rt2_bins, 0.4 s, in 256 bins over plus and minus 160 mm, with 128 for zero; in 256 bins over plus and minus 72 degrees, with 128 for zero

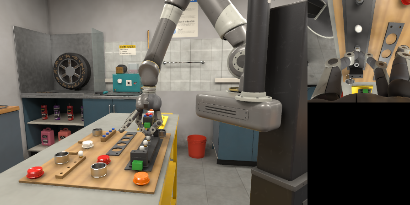R 407 206 96, 3 3 -100, 67 74 5, 0, tips 0 -12 175, 30 115 165, 0 7 178, -30 117 163. Base. Camera -387 689 369, 83 -54 -15, -55 -84 -1

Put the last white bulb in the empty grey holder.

0 133 156 142 128 128 124 232 128 115 129 128 128 129 128 145 131 128 133 124 128 128 128
